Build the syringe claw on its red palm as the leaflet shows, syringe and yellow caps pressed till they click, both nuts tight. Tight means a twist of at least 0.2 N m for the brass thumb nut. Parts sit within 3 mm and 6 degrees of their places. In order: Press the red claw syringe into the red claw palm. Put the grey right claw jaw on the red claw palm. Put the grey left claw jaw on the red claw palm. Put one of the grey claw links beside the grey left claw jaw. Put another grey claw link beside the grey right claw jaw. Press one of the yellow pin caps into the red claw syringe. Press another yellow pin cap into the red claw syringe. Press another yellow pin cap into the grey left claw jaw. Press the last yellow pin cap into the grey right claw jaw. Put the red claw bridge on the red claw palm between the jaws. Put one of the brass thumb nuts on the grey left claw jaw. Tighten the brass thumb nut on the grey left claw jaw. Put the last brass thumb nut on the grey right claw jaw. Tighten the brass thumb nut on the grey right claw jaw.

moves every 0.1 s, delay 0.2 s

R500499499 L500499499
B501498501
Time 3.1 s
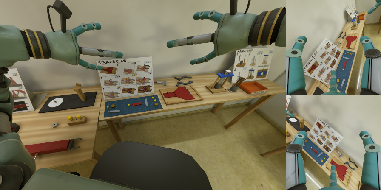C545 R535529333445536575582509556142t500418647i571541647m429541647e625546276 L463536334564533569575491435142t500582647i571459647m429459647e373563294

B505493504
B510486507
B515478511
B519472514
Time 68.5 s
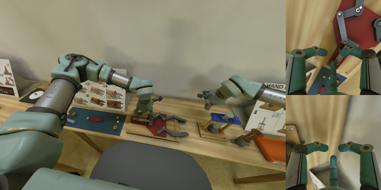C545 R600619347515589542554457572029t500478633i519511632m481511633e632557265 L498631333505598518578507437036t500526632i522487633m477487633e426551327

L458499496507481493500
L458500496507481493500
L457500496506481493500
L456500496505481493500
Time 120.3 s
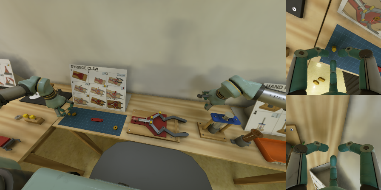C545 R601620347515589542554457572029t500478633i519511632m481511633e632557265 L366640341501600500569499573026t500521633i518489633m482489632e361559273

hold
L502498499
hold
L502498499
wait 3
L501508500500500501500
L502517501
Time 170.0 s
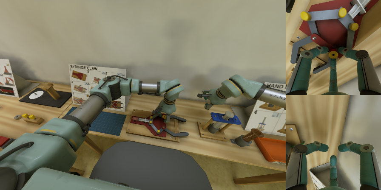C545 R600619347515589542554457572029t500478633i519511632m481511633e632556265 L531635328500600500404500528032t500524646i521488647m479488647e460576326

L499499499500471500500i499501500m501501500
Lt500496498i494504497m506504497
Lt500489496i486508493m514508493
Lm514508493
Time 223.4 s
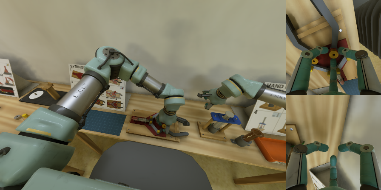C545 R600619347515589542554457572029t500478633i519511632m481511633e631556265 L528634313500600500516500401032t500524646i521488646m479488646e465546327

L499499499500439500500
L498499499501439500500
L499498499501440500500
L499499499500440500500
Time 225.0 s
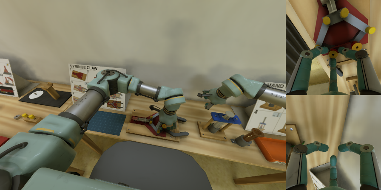C545 R600619347515589542554457572029t500478633i519511632m481511633e632556265 L528634313500600500479500598032t500524646i521488647m479488646e460570327

L499499499501440500500
L499499499500440500500
L499499499500440500500t500496500i496503500m504502500
L499498499500439500500
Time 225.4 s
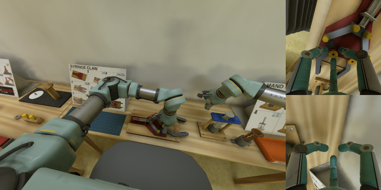C545 R600619347515589542554457572029t500478633i519511632m481511633e632556265 L528634313500600500416500554032t500524646i521488647m479488646e460578326

L499499499500451500500t500496500i496503500m504502500
L499499499500473500500t500499500i498501499m502501499
L499499499501491500500t500493497i491505495m509505495
Lt500488494i484509491m515509491
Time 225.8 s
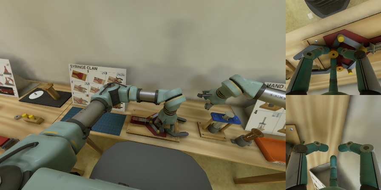C545 R600619347515589542554457572029t500478633i519511632m481511633e632556265 L528634313500600499401500486024t500520646i517491647m483490646e460584324

Lt500490495i486507493m512507494
L499498500500504500500t500489495i485508492m513508493
L499498500500523500500
L499498500500543500500
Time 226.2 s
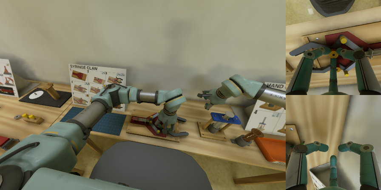C545 R600619347515589542554457572029t500478633i519511632m481511633e631556265 L528634313500600500402500483020t500518645i516492645m485491645e460584324

L499498500500556499500t500488494i484509490m516508491e498483505
L499498500500560499500t500486493i481510489m518509490
L499498500500561500500t500484492i479511487m520511488
L499498500500561500500
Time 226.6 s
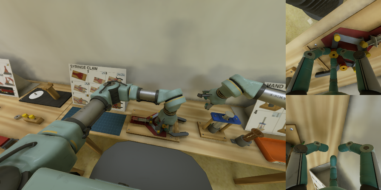C545 R600619347515589542554457572029t500478633i519511632m481511633e632556265 L528635313500600500407500537019t500518645i515492645m485492645e459578326

L500498500500561500500
L500498500500561500500
L500497500500562500500
L500497500500562500500
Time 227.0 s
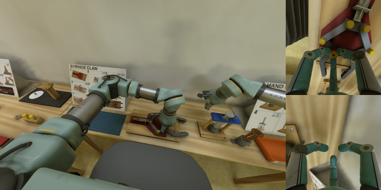C545 R600619347515589542554457572029t500478633i519511632m481511633e632556265 L528635313500600500461500592019t500518645i515492645m485491645e460570327

L500498500500561499500
L500498499500560499500e501485501
L500498499500561500500
L500498499500561500500
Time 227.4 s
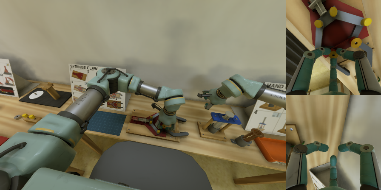C545 R600619347515589542554457572029t500478633i519511632m481511633e632556265 L528635313500600500540500592019t500517645i515492645m485491645e461562328

L500497499500561500500
L500497499500561500500
L499498499500561500500
L499498499500561500500
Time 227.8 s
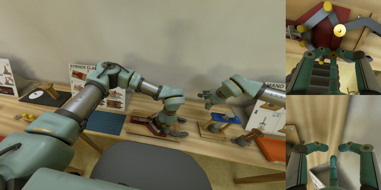C545 R600619347515589542554457572029t500478633i519511632m481511633e632556265 L528634313500600500594500535019t500517645i515492645m485491645e463556328

L499498499500561500500m521511487
L499498499500561500500
L499498499500560500500
L499498499500560500500
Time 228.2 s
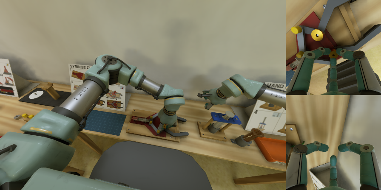C545 R600619347515589542554457572029t500478633i519511632m481511633e632556265 L528634313500600500590501457019t500517645i515492645m484491645e464550327

L499498499500561500500
L499498499500561500500
L499498499500561500500
L498498499500561500500
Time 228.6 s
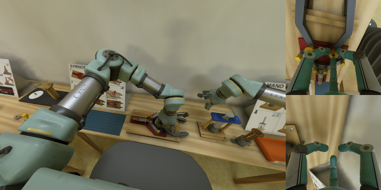C545 R600619347515589542554457572029t500478633i519511632m481511633e632556265 L528634313500600500532501405019t500517645i515492645m484491645e466545326

L498498500500561500500
L499498500500560500500t500489495i485508492m517508491
L499498500500560500500t500496498i495503497m506503497
L499498500500557500500t500501500i500499500m499500500
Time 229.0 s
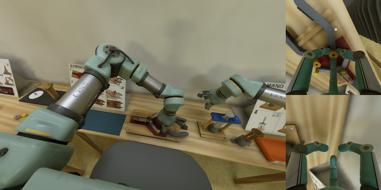C545 R600619347515589542554457572029t500478633i519511632m481511633e631556265 L528634313500600500455500411019t500517645i515492645m485491645e468541325

L499498500500539500500t500502500i501499500m498499500
L499498500500518500500t500502500i502499500m498498500
hold
Lt500500499m499499500
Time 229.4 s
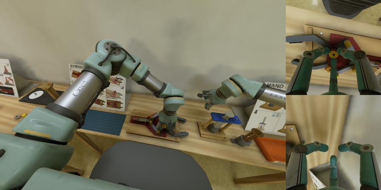C545 R600619347515589542554457572029t500478633i519511632m481511633e631556265 L528634313500600500411500455023t500520646i517491646m483491645e469539325

hold
L498499499500487500500
L499499498500465500500e497510503
L499499498500447500500
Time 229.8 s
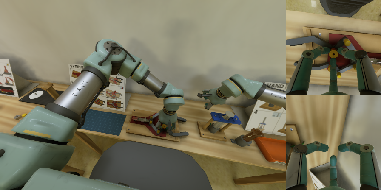C545 R600619347515589542554457572029t500478633i519511632m481511633e632556265 L528634313500600500411500455026t500522645i518490646m482490645e469539324

L499499499500439500500i500499500
L499499500500437500500t500501501i501498500m499499501
L498499499500437500500
L499499499500437500500t500501501
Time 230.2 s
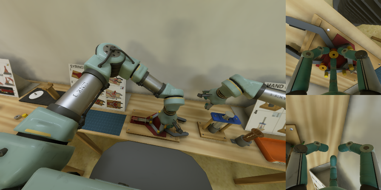C545 R600619347515589542554457572029t500478633i519511632m481511633e631556265 L528634313500600500458500409026t500521645i518490646m482490645e467543326

L499498498501437500500t500501501i502499501m499499501
L499498499501437500500t500502501m498499501
L499499498500437499500
L499499499500437499500
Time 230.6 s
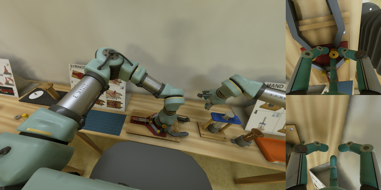C545 R600619347515589542554457572029t500478633i519511632m481511633e632556265 L528634313500600500539500408029t500523646i520488646m480488646e466547326

L498499499500437500500m499500500
L498499499500437500500
L499499499500437500500
L499499499501437500500e495520502
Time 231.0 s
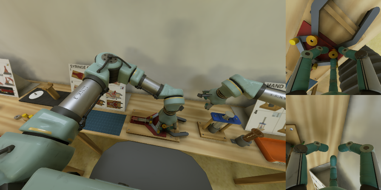C545 R600619347515589542554457572029t500478633i519511632m481511633e632556265 L528634313500600500594500467032t500524647i520488647m479488647e463552327

L499499499501437500500
L499499499500437500500
L499498499500437500500
L499499499500437500500
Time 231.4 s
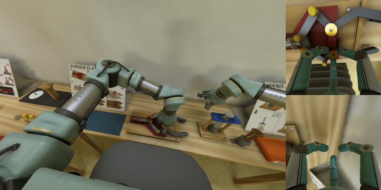C545 R600619347515589542554457572029t500478633i519511632m481511633e632556265 L528634313500600500588500547032t500524647i520488647m479488647e462559328

L499499499500437500500
L499499499500437500500
L499499499501437500500
L499499499501437500500t500494500i496502500m505503500
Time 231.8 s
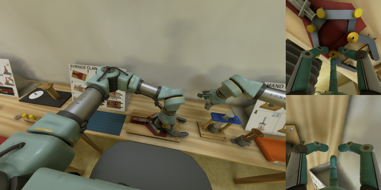C545 R600619347515589542554457572029t500478633i519511632m481511633e632556265 L528634313500600500525500597032t500524647i520488647m479488647e460566328

L499499499500437500500
L499499499500449500500t500494500i496502500
L499499499500471500500t500499500i496503500m505503500
Lt500494497i493504496m507504496
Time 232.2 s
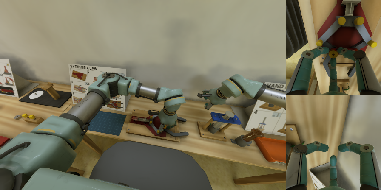C545 R600619347515589542554457572029t500478633i519511632m481511633e632556265 L528634313500600500446500584024t500520647i518490647m482490647e460573327

Lt500484492i481511489m518511489
Lt500479489i475513484m524514484
L498498499500504500500i477513485m522513485
L499498499500522500500t500480489i477514484m522514484
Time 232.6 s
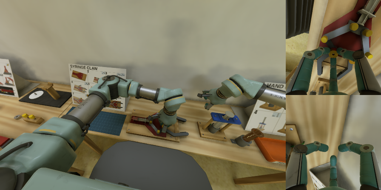C545 R600619347515589542554457572029t500478633i519511632m481511633e632556265 L528635313500600500433500574019t500518646i516491646m485491646e460574327

L499498499500542500500i477514485m522514485
L499497499500556500500
L499498499500560499500
L499498500500560499500t500478487i475517481m526516481
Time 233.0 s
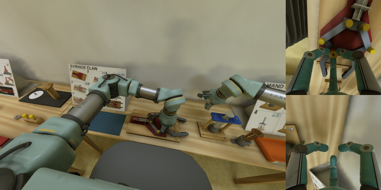C545 R600619347515589542554457572029t500478633i519511632m481511633e632556265 L528635313499600500463500593018t500517646i515490646m486491646e460569327

L499497500500559500500t500475485i472518478m528518478
L499497500500559500500t500473483i469520474m531520474
L499497500500560500500t500472483i469521474m532520474
L499497500500560500500
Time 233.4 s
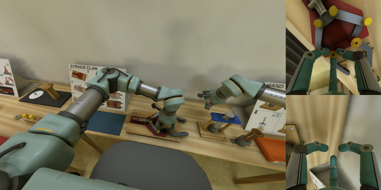C545 R600619347515589542554457572029t500478633i519511632m481511633e632556265 L528635313500600500539500592018t500517646i514490645m486491646e461562328

L499497499500560500500m532520473
L499497500500560500500e504487499
L499497500500560500500
L499497500500560499500
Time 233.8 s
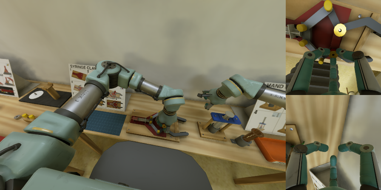C545 R600619347515589542554457572029t500478633i519511632m481511633e632556265 L528635313500600500593500537018t500517646i514490645m486491646e463555328

L499497500500559499500
L499497500500559500500
L500497499501560500500
L500497499500560500500
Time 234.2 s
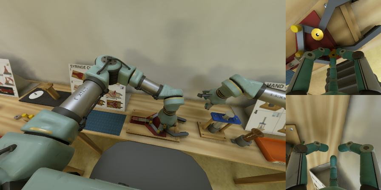C545 R600619347515589542554457572029t500478633i519511632m481511633e632556265 L528635313500600500592500460018t500517646i514490645m486491646e464550327

L499497499500558500500i471522475m532520474
L499497500500548500500
L499497499500536500500t500477487i476519481m526517480
L499497499500529500500t500480489i480518485m523514484
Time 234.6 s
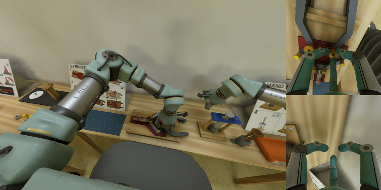C545 R600619347515589542554457572029t500478633i519511632m481511633e632556265 L528635313500600500539500408018t500517646i514490645m485492646e466546326

L499497499500527500500t500477487i478520482m527515481
L499497499500527500500t500474484i475522478m530516477
L499497499500526500500t500471482i472524475m534518473
L499497499500526500500m534517473
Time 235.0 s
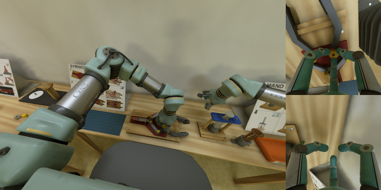C545 R600619347515589542554457572029t500478633i519511632m481511633e631556265 L528635313500600500500500400018t500517646i513490645m484493646e467544326

L498497499500527500500
L498497499501527499500t500472482i474525475
L498497499501527499500m536514473
L497497500500527500500i476523477m537513473
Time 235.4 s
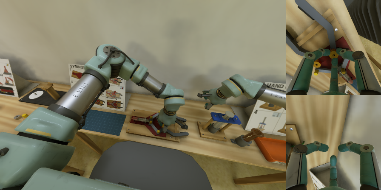C545 R600619347515589542554457572029t500478633i519511632m481511633e631556265 L528635313500600500466500406018t500517646i512490645m482495646e467542325

L497497501500527501500t499473483i476521478m538511473
L497497501500527500500t499472483m540511472
L497497502501526500500t499472482i476523477m542511470
L498497502501520500500
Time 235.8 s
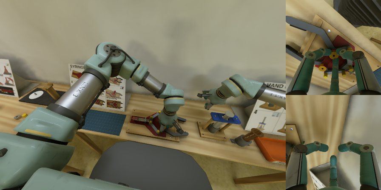C545 R600619347515589542554457572029t500478633i519511632m481511633e631556265 L528635312500600500436500423018t500517646i511492644m480497646e468541325

L499498500500514500500t499472482i474526475m539507472
L500497500500510500500t499473483i474528475m538505474
L500497500500510500500
L500497500501509500500t499474483i476530475m539503474
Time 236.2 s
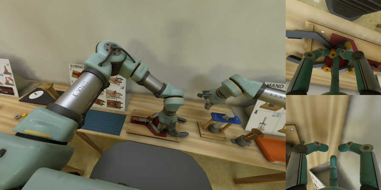C545 R600619347515589542554457572029t500478633i519511632m481511633e632556265 L528635313500600500419500441017t500516645i513488645m483500645e469540325

L500497500501510500500t499474483m539501474
L500497500501516500500t499474484i477531475m539500474
L500497500500521500500t499474484i477532475m540500474
L500497500500517499500t499474483i477533474
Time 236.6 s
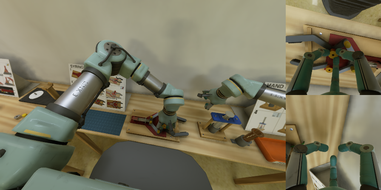C545 R600619347515589542554457572029t500478633i519511632m481511633e632556265 L528635313500600500413500451017t500516645i512488645m483500645e469539324

Lt498474483m541499473
Lt498474484i478534474m541498474
L499499499500499500500t498474483m541497473
Lt498474483i478535473m541496473
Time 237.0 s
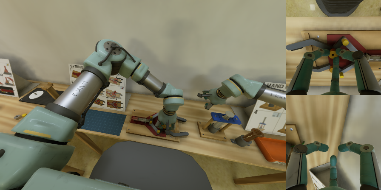C545 R600619347515589542554457572029t500478633i519511632m481511633e632556265 L528635313500600499406500466017t500516645i512488645m484500645e469539324

Lt498474483
Lt498474484i478536473m542495474
Lt498474484m542494474
Lt499485492i485523486m528501484
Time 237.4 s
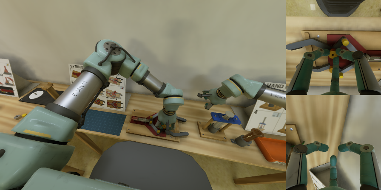C545 R600619347515589542554457572029t500478633i519511632m481511633e632556265 L528635313500600499407500464017t500516645i513488645m484500645e469539325

Lt500499499i498502499m503500499
Lt500501500i501500500m499499500
Lt500502500i502499500m498498500
Lt500503500i504499500m498497500
hold
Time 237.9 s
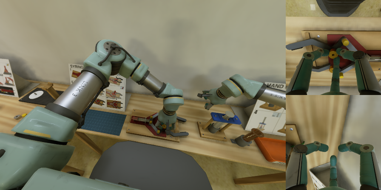C545 R600619347515589542554457572029t500478633i519511632m481511633e632556265 L528635313500600499406500465022t500518645i513486645m481500645e469539325

Lt500502500i503500500m499497500
Li501500500
L498492499m498497500
L497478498501500499500t500502501i502501501m499494501
L493466498504500497500t500503501i503502501m499493501
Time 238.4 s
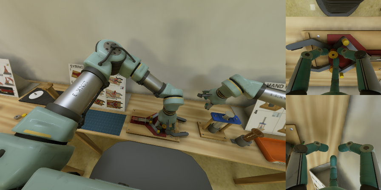C545 R600619347515589542554457572029t500478633i519511632m481511633e631556265 L528635313500600499406500466026t500521645i517486645m480497645e469539324

L485463496508500493500i504502501m500494501
L476465495512500489500m500496501
L470466494514500487500
L467466493513500487500t500501500
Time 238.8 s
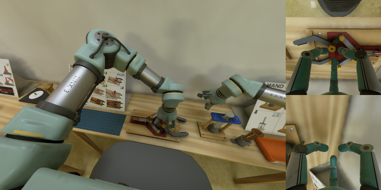C545 R600619347515589542554457572029t500478633i519511632m481511633e631556265 L525623312506600506406508466031t500523646i520488646m479490646e460527323

L467466493511500489500m500499500
L470469493509500492500
L475474495507500495500
L482481496504500497500
